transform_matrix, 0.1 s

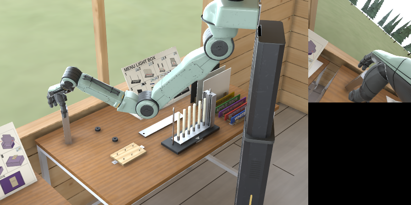R 789 10 255, 5 -5 -100, 75 -65 7, 84, tips 20 5 149, 30 107 150, 9 108 150, -14 48 80. Base. Camera 14 1630 1344, 17 -84 -52, -98 -19 -1
matrix: 0.656 0.753 0.051 0.789 0.755 -0.654 -0.046 0.010 -0.002 0.069 -0.998 0.255; gripper: 0.084; thumb: 0.020 0.005 0.149; index: 0.030 0.107 0.150; middle: 0.009 0.108 0.150; ring: -0.014 0.048 0.080
base: 0.000 0.000 0.000

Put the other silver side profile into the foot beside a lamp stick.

matrix: 0.716 0.697 0.047 0.796 0.698 -0.714 -0.051 -0.010 -0.002 0.069 -0.998 0.260; middle: 0.009 0.107 0.150
